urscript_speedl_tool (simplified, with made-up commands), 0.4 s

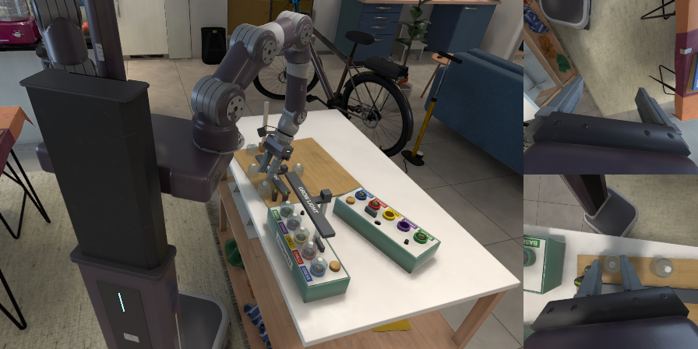R 59 706 997, -36 90 -25, -58 0 82, 34. L -657 508 1198, 0 100 0, -98 0 22, 94. Base. Camera 803, 4 58 81, 100 -6 0

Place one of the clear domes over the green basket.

right: speedl(in_tool([-0.028, 0.001, 0.058, 0.00, 0.00, 0.00]), a=5)
right: rq_move(178)
left: speedl(in_tool([0.000, 0.000, 0.000, 0.00, 0.00, 0.00]), a=5)
left: rq_move(0)
set_base([0.000, 0.000, 0.000])
